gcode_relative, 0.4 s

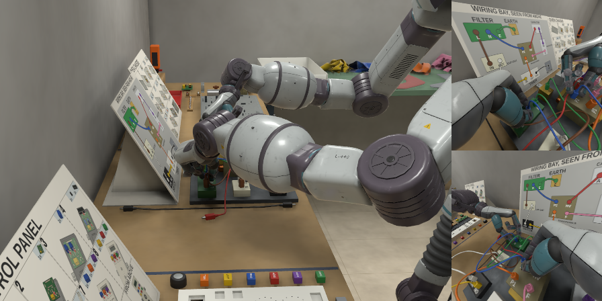R 588 -255 97, -32 61 -73, 93 34 -12, 0, tips 20 43 154, 24 69 156, 9 56 79. L 653 -130 57, -29 -48 -83, -87 50 2, 0, tips 23 -45 152, 24 -71 154, 9 -56 78. Base. Camera 658 1147 582, -4 -94 -34, -100 5 0

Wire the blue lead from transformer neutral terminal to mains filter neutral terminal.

T1 G91 G1 X0.3 Y-0.3 Z-0.5 A0.0 B0.0 C0.0 S13.9
T1 M100 (thumb) -1.0 -27.5 5.3
T1 M100 (index) -4.2 31.1 5.2
T1 M100 (middle) -0.9 -0.4 12.9
T2 G91 G1 X-0.5 Y0.0 Z0.7 A0.0 B0.0 C0.0 S12.6
T2 M100 (thumb) -2.2 22.4 5.3
T2 M100 (index) -3.8 -21.6 5.3
T2 M100 (middle) 0.0 1.6 12.3
